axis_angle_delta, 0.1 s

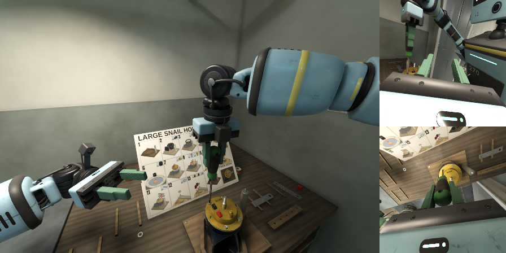R 540 -65 251, 1 1 -100, 31 -95 -1, 32. L 454 124 248, -30 -93 20, -95 30 0, 46. Base. Camera 218 0 469, 94 0 -34, 0 -100 0

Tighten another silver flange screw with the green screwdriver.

right position: -0.1 0.1 -0.3; rotation: 0.00 0.03 -1.00 30.4; gripper: 0.0
left position: 0.1 0.0 0.0
base: 0.0 0.0 0.0
